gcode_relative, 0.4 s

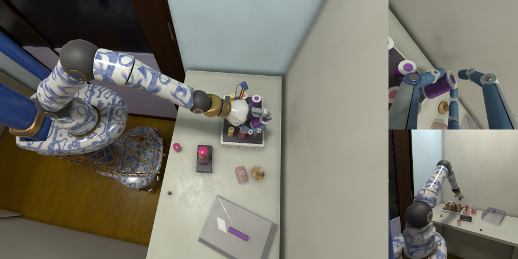R 817 -46 187, 89 -5 -45, 15 -90 40, 32, tips 0 -27 146, 17 10 144, -22 14 147. Base. Camera 644 -327 831, -11 35 -93, 99 3 -10

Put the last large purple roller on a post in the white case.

G91 G1 X8.4 Y-0.7 Z-13.0 A-2.6 B-1.6 C0.9 S17.6
